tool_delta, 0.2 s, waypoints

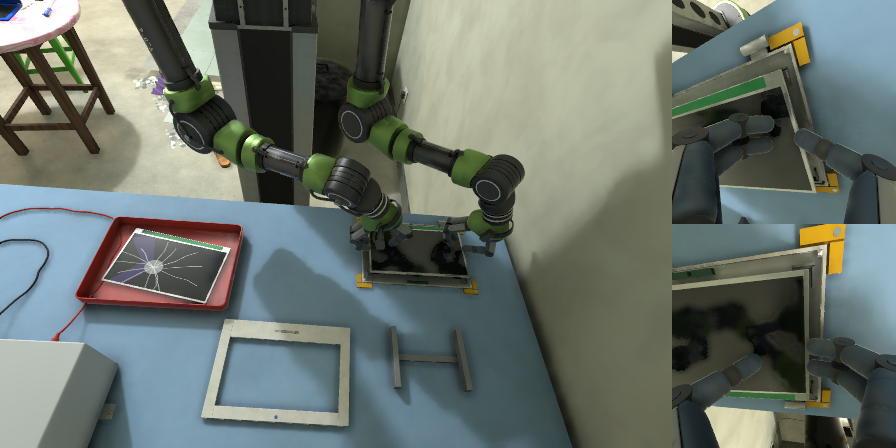R 168 688 453, 15 99 0, -99 15 2, 43, tips 0 -30 129, 12 29 130, -12 29 130. L 363 684 460, -24 96 11, 88 27 -40, 19, tips 0 19 129, 12 -18 130, -12 -17 131. Base. Camera 712, 7 80 60, 100 -9 0

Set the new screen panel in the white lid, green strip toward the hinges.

R500496500501500500486t500499500i500489497m500491497 L499497508501500501485t500492496i500500500m500500500 B500500500
